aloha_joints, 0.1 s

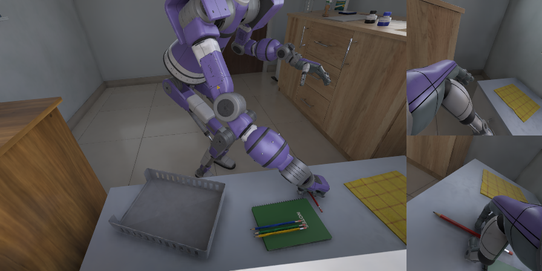R joints 69 13 -22 37 71 -44 -69, 583 -144 -3, -4 13 -99, 71 70 6, 11, tips 17 29 106, 17 66 108, 6 43 75, -10 40 66. L joints -4 31 18 137 26 -33 70, 418 261 273, 50 -58 -64, -79 -61 -6, 96, tips 15 12 123, 21 -106 124, 4 -106 125, -13 -107 122. Torso joints 195. Camera 617 -750 657, -55 59 -59, 76 65 -7
[-0.077, 0.545, 0.308, 2.393, 0.456, -0.575, 1.219, 1.00, 0.015, 0.012, 0.123, 0.021, -0.106, 0.124, 0.004, -0.106, 0.125, -0.013, -0.107, 0.122, 1.205, 0.226, -0.383, 0.643, 1.235, -0.775, -1.206, 0.12, 0.017, 0.029, 0.106, 0.017, 0.066, 0.108, 0.006, 0.043, 0.075, -0.010, 0.040, 0.066, 0.195]

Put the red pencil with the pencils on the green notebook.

[-0.077, 0.546, 0.308, 2.393, 0.456, -0.575, 1.219, 1.00, 0.015, 0.012, 0.123, 0.021, -0.106, 0.124, 0.004, -0.106, 0.125, -0.013, -0.107, 0.122, 1.204, 0.226, -0.382, 0.643, 1.237, -0.776, -1.208, 0.10, 0.017, 0.031, 0.106, 0.017, 0.063, 0.108, 0.006, 0.043, 0.075, -0.010, 0.040, 0.066, 0.196]
